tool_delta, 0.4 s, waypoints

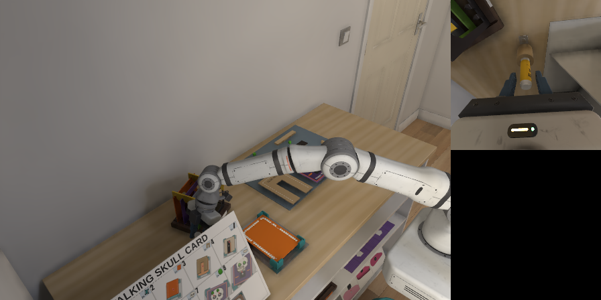R -140 942 792, -26 94 -23, 68 0 -73, 41. Base. Camera 1049, -3 59 80, 100 5 0

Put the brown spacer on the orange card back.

R488500448501500502500 B500500500
